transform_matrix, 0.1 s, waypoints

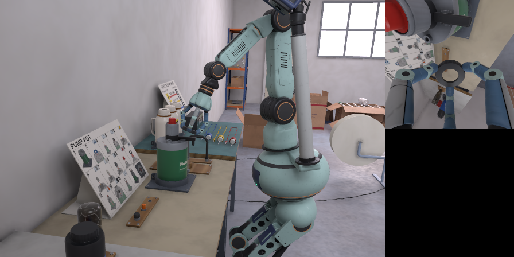R 346 144 277, 38 20 -91, -80 56 -21, 54, tips 0 -34 146, 32 18 146, -30 17 146. Base. Camera 319 1403 582, 1 -97 -24, -100 -2 2
matrix: -0.465 -0.801 0.376 0.346 -0.805 0.560 0.198 0.144 -0.369 -0.211 -0.905 0.277; gripper: 0.054; thumb: 0.000 -0.034 0.146; index: 0.032 0.018 0.146; middle: -0.030 0.017 0.146
base: 0.000 0.000 0.000

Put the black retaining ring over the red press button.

matrix: -0.412 -0.832 0.371 0.351 -0.850 0.498 0.174 0.131 -0.330 -0.244 -0.912 0.306; gripper: 0.040; thumb: 0.000 -0.026 0.144; index: 0.019 0.011 0.143; middle: -0.018 0.011 0.142
